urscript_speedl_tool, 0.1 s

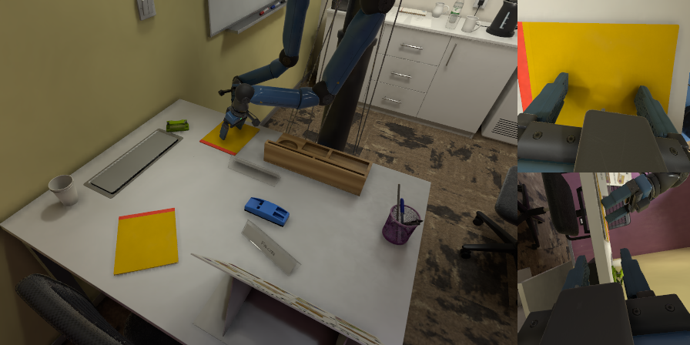R -94 827 1375, -6 0 -100, 0 -100 0, 45. L -93 807 1120, -27 94 22, 64 0 77, 94. Base. Camera 1144, 2 68 73, 100 -3 0

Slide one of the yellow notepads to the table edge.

speedl(in_tool([0.000, 0.000, 0.000, 0.00, 0.00, 0.00]), a=5) # right
rq_move(132) # right
speedl(in_tool([0.009, 0.012, -0.002, -0.07, 0.00, 0.16]), a=5) # left
rq_move(0) # left
set_base([0.000, 0.000, 0.00])
